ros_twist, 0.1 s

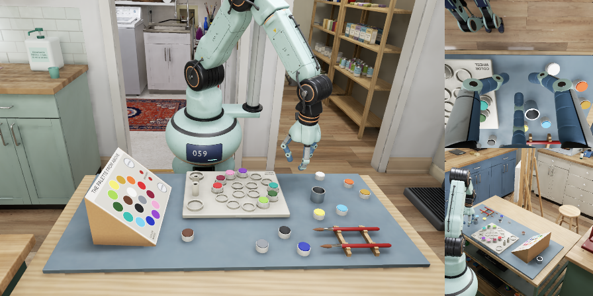R 329 303 89, -15 0 -99, 50 86 -7, 39, tips 0 -28 146, 24 14 147, -24 14 147. Base. Camera 1217 -15 591, -89 7 -45, 6 100 3

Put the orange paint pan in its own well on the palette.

twist: {linear: {x: 0.000, y: 0.000, z: 0.000}, angular: {x: 0.00, y: 0.00, z: 0.00}}
gripper: {position: 0.039}
thumb: {thumb_x: 0.000, thumb_y: 0.000, thumb_z: 0.000}
index: {index_x: 0.000, index_y: 0.000, index_z: 0.000}
middle: {middle_x: 0.000, middle_y: 0.000, middle_z: 0.000}
cmd_vel: {linear: {x: 0.005, y: 0.168}, angular: {z: 0.00}}
